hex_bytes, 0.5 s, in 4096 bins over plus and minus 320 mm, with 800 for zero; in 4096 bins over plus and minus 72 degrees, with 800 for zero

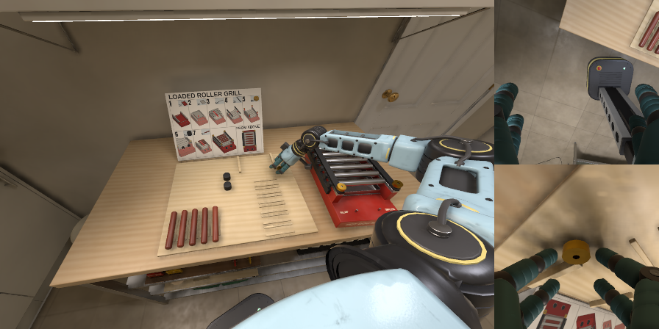R 135 526 505, -41 88 25, -53 0 -85, 36, tips 18 -26 131, 19 26 131, -19 26 131, -19 -26 131. L -440 172 19, 0 100 0, 88 0 48, 112, tips 19 66 131, 19 -66 131, -19 -66 131, -19 66 131. Base. Head -28 46. Camera 560, 0 72 70, 100 0 0

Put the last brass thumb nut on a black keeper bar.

802801806800800800C198008208008007E57FF8007DF8008008218008017FE801800800800000800800800800800800800800800800800800800800800800800
